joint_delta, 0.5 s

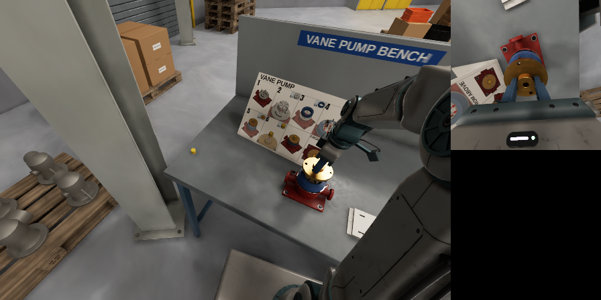R joints -1 10 -3 118 8 50 -72, 470 10 1015, 3 9 -100, -91 42 1, 35. Torso joints 505. Base. Camera -1 176 1516, 64 22 -74, 32 -95 0

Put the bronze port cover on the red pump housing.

R501501500504501495498487
